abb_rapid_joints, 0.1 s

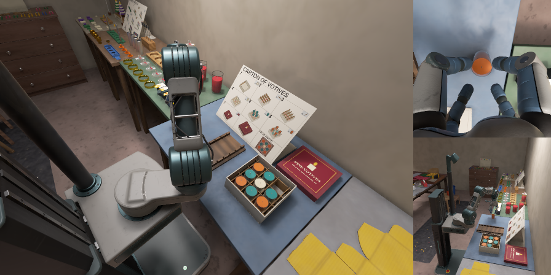R joints 34 -91 30 87 0 63 16, 431 275 106, 0 0 -100, 75 66 0, 53, tips 0 -35 158, 36 0 158, 0 36 158, -36 0 157. Torso joints 543. Base. Camera 18 -337 694, 48 49 -73, 74 -67 4
MoveAbsJ [33.6,-91.1,29.9,86.7,0.0,63.3,16.2], vmax, fine, tool0;
g_MoveTo 52.7;
Set_thumb [0.0,-35.5,157.8];
Set_index [36.3,0.0,157.8];
Set_middle [0.0,36.2,157.7];
Set_ring [-36.1,0.0,157.2];
Set_torso [543.3];
Set_base [0.0,0.0,0.0];

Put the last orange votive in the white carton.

MoveAbsJ [33.7,-91.2,30.0,86.9,0.0,63.0,16.2], vmax, fine, tool0;
g_MoveTo 59.0;
Set_thumb [0.0,-40.5,157.8];
Set_index [40.3,0.0,157.8];
Set_middle [0.0,40.2,157.7];
Set_ring [-40.1,0.0,158.2];
Set_base [0.1,0.0,0.0];
